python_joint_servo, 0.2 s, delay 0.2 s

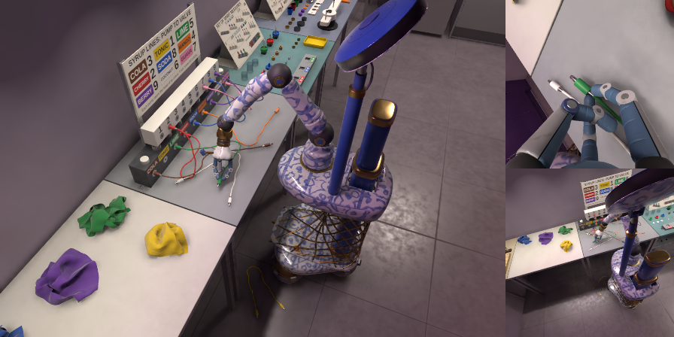R joints -10 29 10 114 46 42 63, 435 272 892, -10 55 -83, 13 -82 -56, 18, tips 0 29 103, 10 5 146, -10 5 146. Torso joints 497. Base. Camera -143 1226 2169, 27 -62 -74, -92 -39 -1
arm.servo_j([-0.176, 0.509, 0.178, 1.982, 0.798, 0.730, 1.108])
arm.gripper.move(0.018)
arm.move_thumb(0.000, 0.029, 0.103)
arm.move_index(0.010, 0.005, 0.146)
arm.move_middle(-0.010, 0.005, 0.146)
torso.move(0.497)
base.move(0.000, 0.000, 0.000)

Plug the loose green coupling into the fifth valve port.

arm.servo_j([-0.080, 0.363, 0.070, 2.046, 0.880, 0.752, 1.331])
arm.gripper.move(0.003)
arm.move_thumb(0.000, 0.028, 0.103)
arm.move_index(0.001, 0.004, 0.143)
arm.move_middle(-0.001, 0.004, 0.143)
